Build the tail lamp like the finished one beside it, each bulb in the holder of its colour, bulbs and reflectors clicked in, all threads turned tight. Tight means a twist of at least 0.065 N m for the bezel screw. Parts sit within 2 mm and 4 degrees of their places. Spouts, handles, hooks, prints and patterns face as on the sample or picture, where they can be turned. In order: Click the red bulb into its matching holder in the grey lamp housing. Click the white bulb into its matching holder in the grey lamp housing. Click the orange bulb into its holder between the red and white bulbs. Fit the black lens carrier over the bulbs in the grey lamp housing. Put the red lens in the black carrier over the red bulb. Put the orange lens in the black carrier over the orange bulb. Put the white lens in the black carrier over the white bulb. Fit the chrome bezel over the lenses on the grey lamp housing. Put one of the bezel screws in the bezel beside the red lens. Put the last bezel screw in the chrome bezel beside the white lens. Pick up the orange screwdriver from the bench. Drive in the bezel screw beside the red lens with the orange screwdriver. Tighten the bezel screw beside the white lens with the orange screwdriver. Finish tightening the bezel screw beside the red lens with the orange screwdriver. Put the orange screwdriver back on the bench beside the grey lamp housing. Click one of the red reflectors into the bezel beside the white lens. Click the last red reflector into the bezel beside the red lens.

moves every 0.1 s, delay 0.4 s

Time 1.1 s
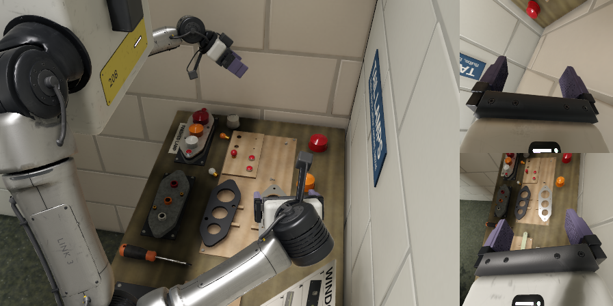C544 R522667388495556583600501505094e452665322 L504686529576565493483530594094e393662502

hold
L497502494500500501500
L492505486499501502500
L484513476498502505500
L475522469498504508500
L468528464497505511500
L465530463497505512500
L465530463497505512500
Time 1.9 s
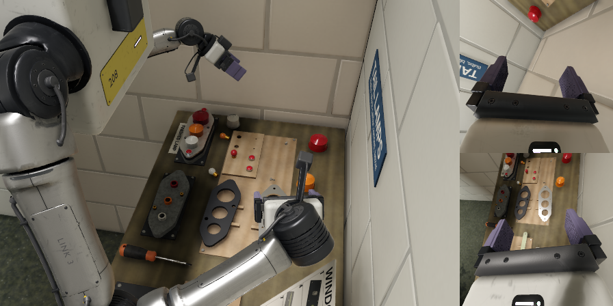C544 R522667388495556583600501505094e452665322 L500688524573567491484530594094e390661498

L465530463496506512500
L464531462496506512500e483482493
L465530463496506512500e484482499
L464530463497505512500e486483498
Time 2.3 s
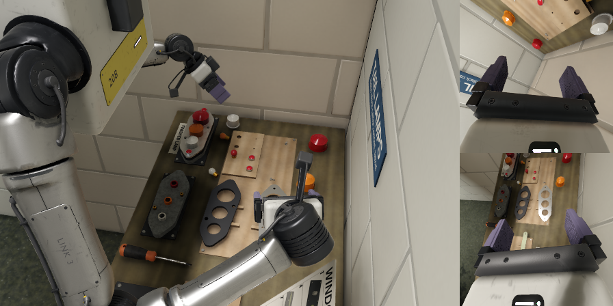C544 R522667388495556583600501505094e452665322 L489698511563576485485531594094e384657491

L465529463497505512500e489486502
L466529464496505512500e492490500
L467527467496505511500e495493498
L473522471497504509500e497495503
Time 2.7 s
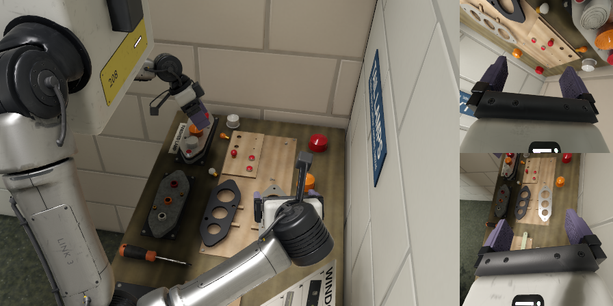C544 R522667388495556583600501505094e452665322 L475711495548584476487534593094e377650486

L480516479498503507500e498497508
L489509489499502504500e499499506
L495504495
hold
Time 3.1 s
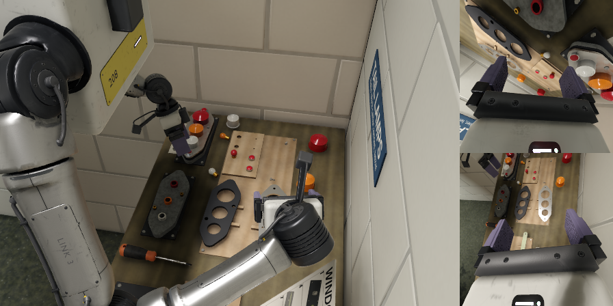C544 R522667388495556583600501505094e452665322 L461722481532589469488536592094e374645485

hold
L501500501
hold
hold
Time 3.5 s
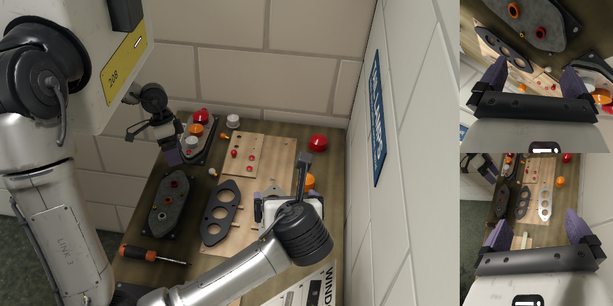C544 R522667388495556583600501505094e452665322 L457726476527591467488537592094e373644486

L501500501
hold
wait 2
R500499500 L500499500
R500494500e500494500 L500494500e500494499
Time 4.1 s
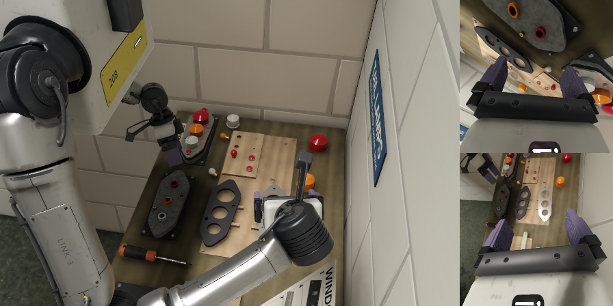C544 R522667388495556583600501505094e452665322 L457726477527591467488537592094e373644487

R500486500e500485500 L500486500e501486499
R500480500e499479500 L500480500e501480500
R500481500e499480500 L500481500e501481500
R500488500e499486500 L500487500e501487500
hold
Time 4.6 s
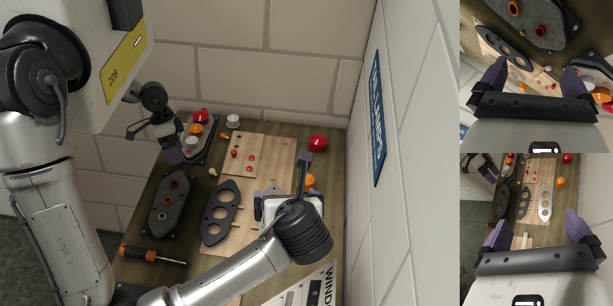C544 R522664388495556583600501505094e452662322 L457723477527591467488537592094e373642486

hold
hold
R500499500
hold
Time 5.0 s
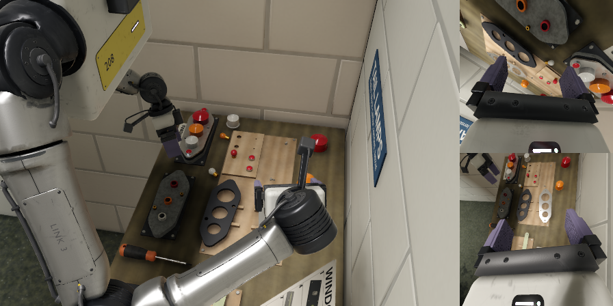C544 R522659388495556583600501505094e452657322 L457718477527591467488537592094e373636486

L503502501501501500460
L510504505502504498460
L520508510504507496460
L528512515506510494500
L535515518507512493500
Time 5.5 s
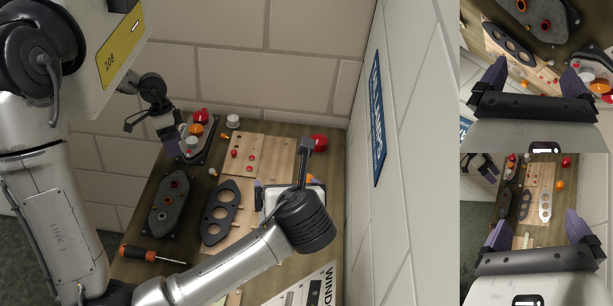C544 R522659388495556583600501505094e451657322 L457718477527591468488536592094e374637486

L539516520508513492460
L540516521509514492460
L539516520509514492466
L540517520509514492500
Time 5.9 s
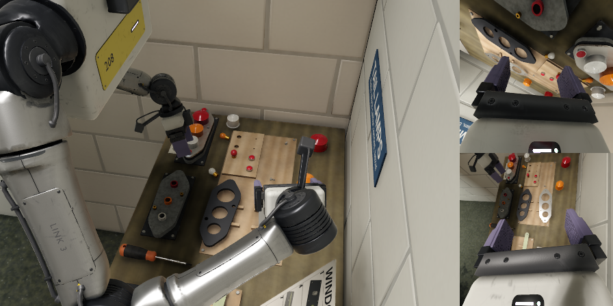C544 R522659388495556583600501505094e451657322 L468722482530591470503530595077e381645494

L540517521509513493500
L539516520509513493500
L536514519509512494500
L528514515507510495500
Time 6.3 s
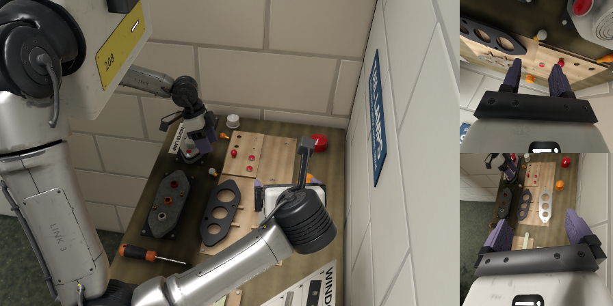C544 R522659388495556583600501505094e451657322 L482728490534591475522518596045e390652503

L518514509505507497500
L508512504
hold
L500502500
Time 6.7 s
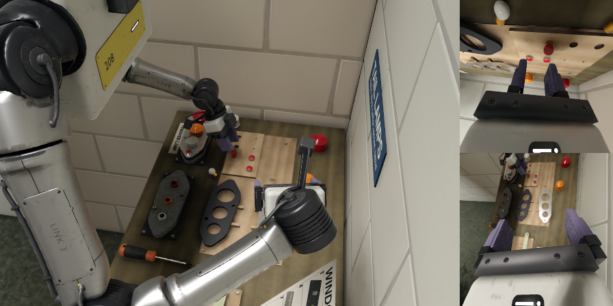C544 R522659388495556583600501505094e451657322 L497735498538590480540503591034e404659512

hold
hold
hold
hold
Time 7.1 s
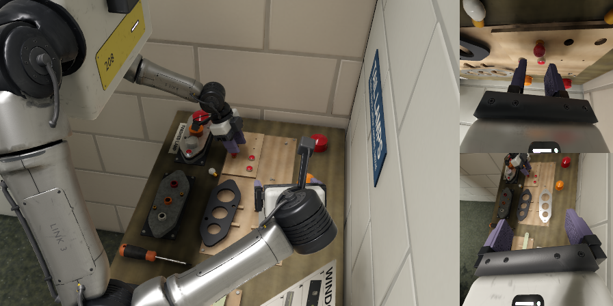C544 R522659388495556583600501505094e451657322 L501739500539590481544500590034e410661515

hold
L499500500
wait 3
L499506500
L499512501
L499516501
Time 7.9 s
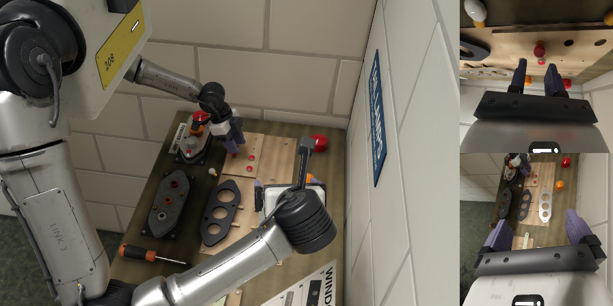C544 R522659388495556583600501505094e451657322 L501739500539590481544500590034e410661515

L500515501500501499500
L500512500
L500509500500500500500
hold
hold
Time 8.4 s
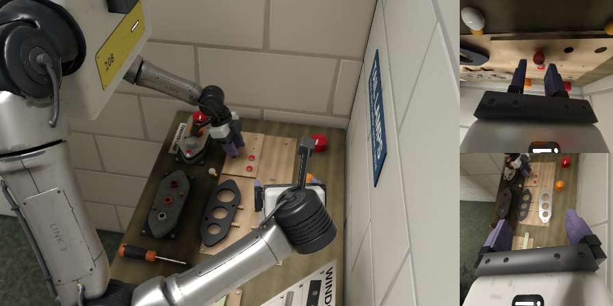C544 R522659388495556583600501505094e451657322 L500743500539590481544500590034e411662515

hold
L500500500500500500466
hold
hold
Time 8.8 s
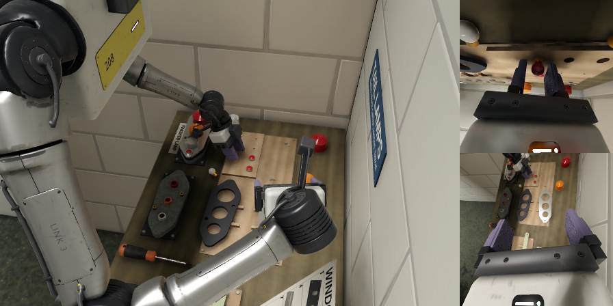C544 R522659388495556583600501505094e451657322 L500747500539590481545500590034e413662514

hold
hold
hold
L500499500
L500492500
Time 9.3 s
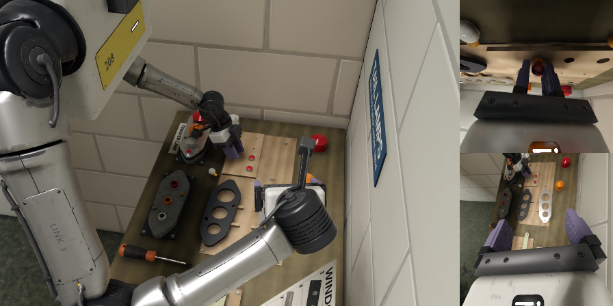C544 R522659388495556583600501505094e451657322 L500747500539590481545500590020e413662514

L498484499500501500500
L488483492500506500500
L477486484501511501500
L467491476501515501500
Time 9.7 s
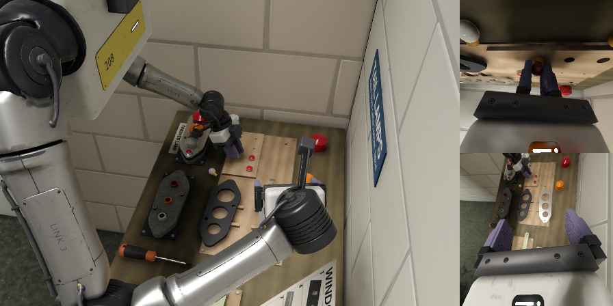C544 R522659388495556583600501505094e451657322 L500746500539590481545500590018e413662514

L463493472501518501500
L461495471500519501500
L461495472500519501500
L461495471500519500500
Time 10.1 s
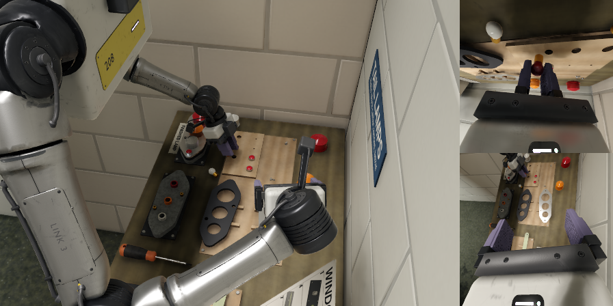C544 R522659388495556583600501505094e451657322 L494740495536590478554499584020e408659516

L461494471500519500500
L461494471499519500500
L461494472498519499500
L463495473498518499500
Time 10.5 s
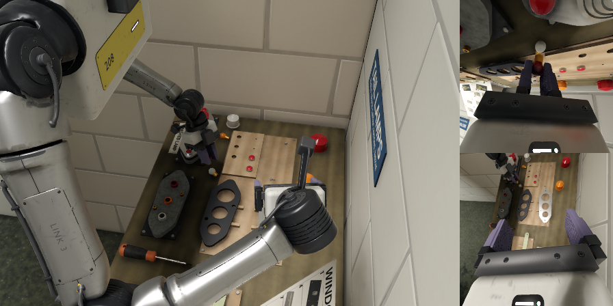C544 R522659388495556583600501505094e451657322 L478738483528591470574500567018e401653520

L467497476498516499500
L479504484499510500500
L490512493500505500500
L498510498
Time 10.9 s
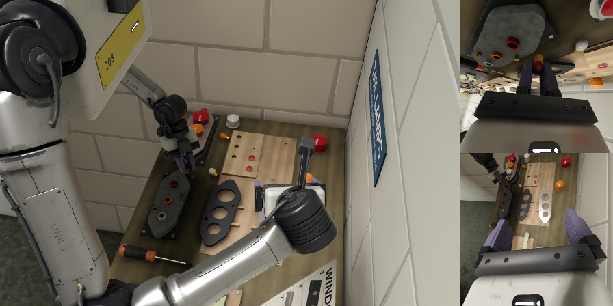C544 R522659388495556583600501505094e452657322 L461735470519590461591499542018e395647524

hold
L500500500
hold
hold
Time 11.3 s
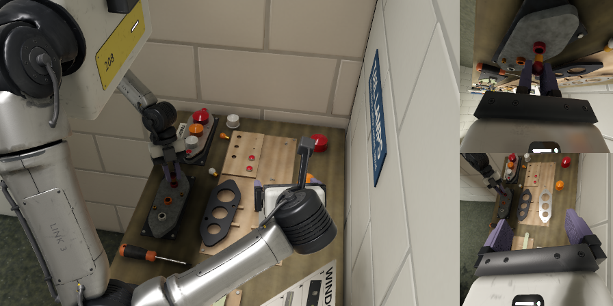C544 R522659388495556583600501505094e451657322 L455738466515590459594499533018e395647525

L500501501499500502500
L500502501498500503500
L500502501498500504500
L499501501498500503500
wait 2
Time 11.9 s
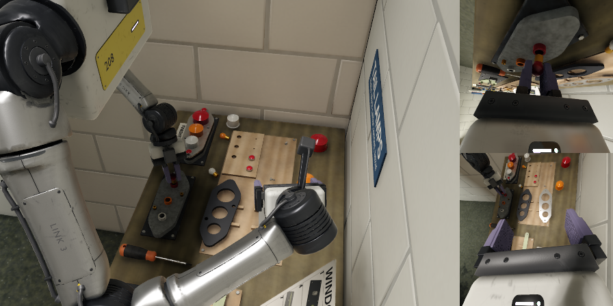C544 R522659388495556583600501505094e451657322 L455738466515590459594500533018e396648525

hold
hold
L501501500500500501500
hold
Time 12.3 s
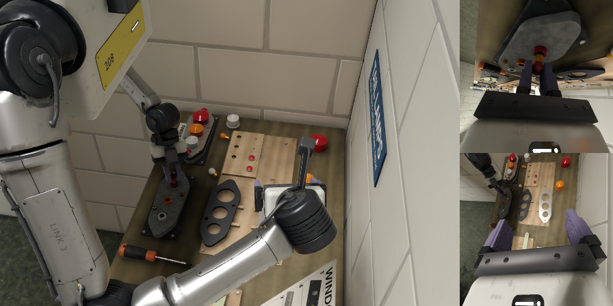C544 R522659388495556583600501505094e451657322 L455739466511589456594505533018e399648527

L501501500500500501500
L500502500501500501500
L500503500
L500504500
L500505500
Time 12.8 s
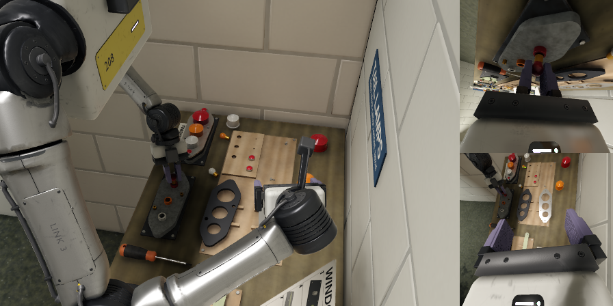C544 R522659388495556583600501505094e451657322 L455739466510589456594506533018e399649527

L500506500
L500506500
L500505500
L500505500
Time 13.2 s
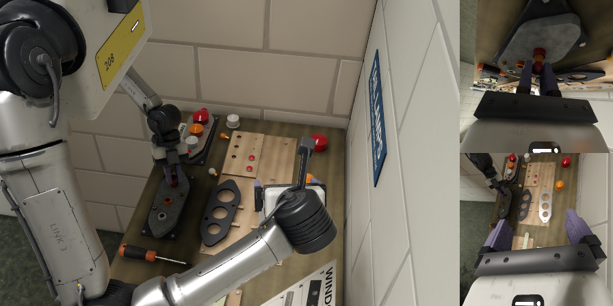C544 R522659388495556583600501505094e451657322 L455740466510590457594506534018e399649526

L500507500
L500509500
L500510500
L500511500
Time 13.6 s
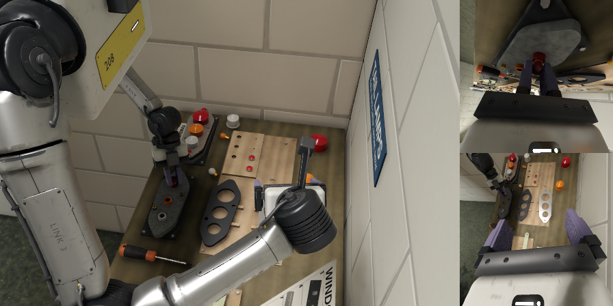C544 R522659388495556583600501505094e451656322 L455742466510590457594506534018e400650526

hold
hold
L500508500
L500505500
L500502500
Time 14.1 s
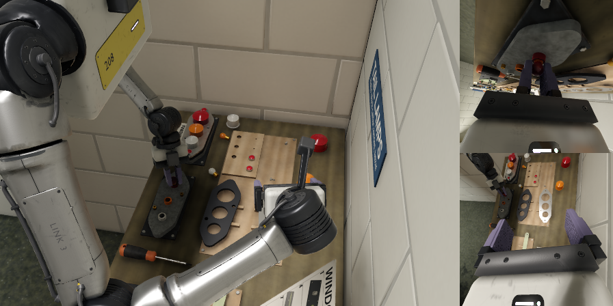C544 R522659388495556583600501505094e451656322 L455742466510590456594506534018e400650526

L500500500
L500499500
hold
hold
L500499500500500500516
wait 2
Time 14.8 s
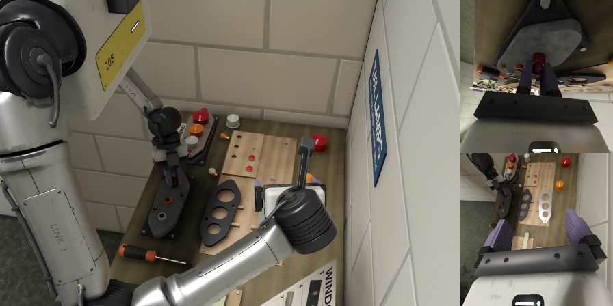C544 R522659388495556583600501505094e452657322 L455742466510590457594506534018e400650526

hold
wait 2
L500496500
L500487500
L504479503500499500500
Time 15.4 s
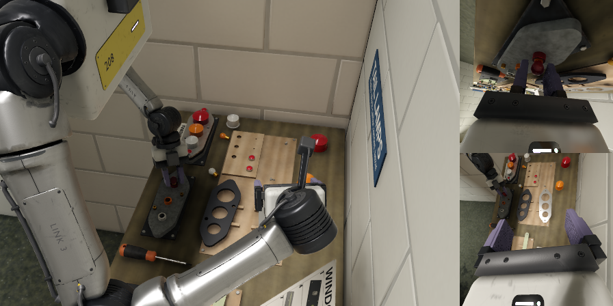C544 R522659388495556583600501505094e452656322 L455742466510590457594506534033e400650526

L511475508499496499500
L521482514499491498500
L531497519498487496500
L537510522498484495500
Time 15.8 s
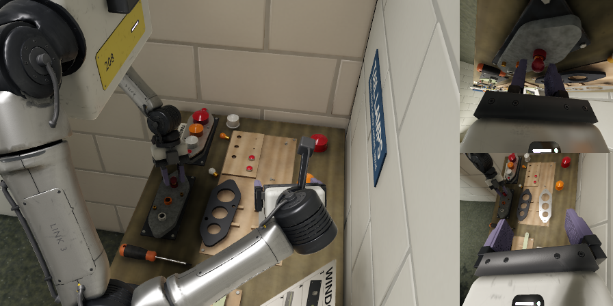C544 R522659388495556583600501505094e451657322 L455740466510590457594506534034e399649526

L540514525497484495500
L538513525497484495500
L536512524497485495500
L527512517497489496500
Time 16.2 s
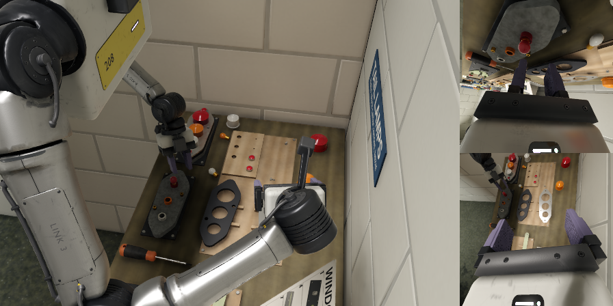C544 R522659388495556583600501505094e451657322 L463733471517589457590504544034e398647529

L516513510498494498500
L508510505500497499500
L502505501
hold
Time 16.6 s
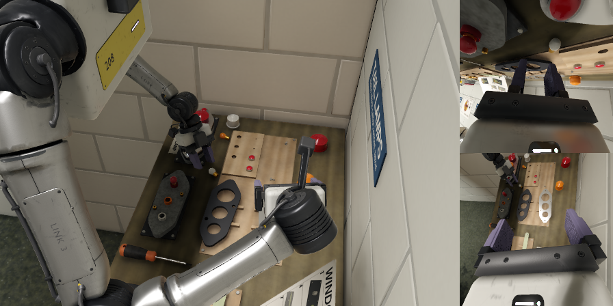C544 R522659388495556583600501505094e451657322 L478738481533585459578501563034e403651528

L499500500500500500500
L500500500
hold
hold
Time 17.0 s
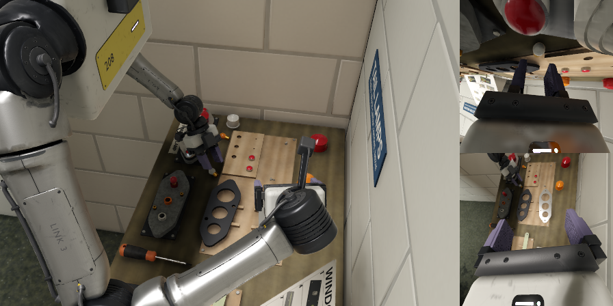C544 R522659388495556583600501505094e451657322 L483742484537584460574500567034e407653528

hold
L500506500
L500513500500499500500
L500516500
L499516499
L500513500
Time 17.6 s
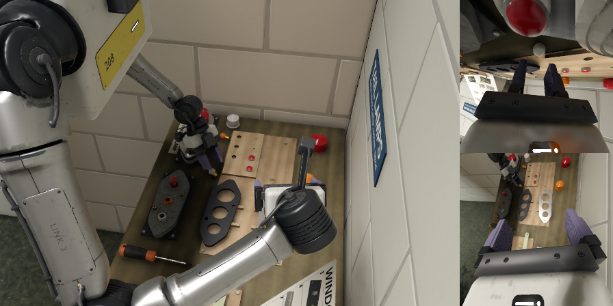C544 R522659388495556583600501505094e451657322 L483742484537584460574500567034e407653528

L500509501
hold
L500501500
hold
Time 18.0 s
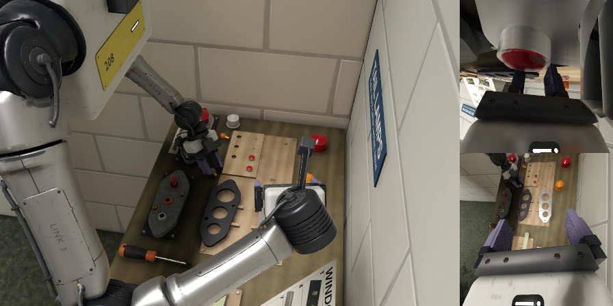C544 R522659388495556583600501505094e451657322 L483748484537584460573500568034e409655527

hold
L500500500500500500466
hold
hold
hold
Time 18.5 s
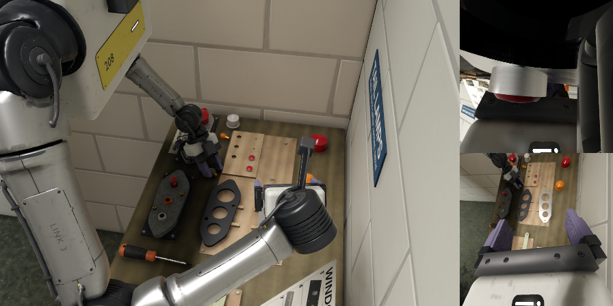C544 R522659388495556583600501505094e451657322 L483750484537584460573500568034e411656527

hold
hold
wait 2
L500495500
L500487500
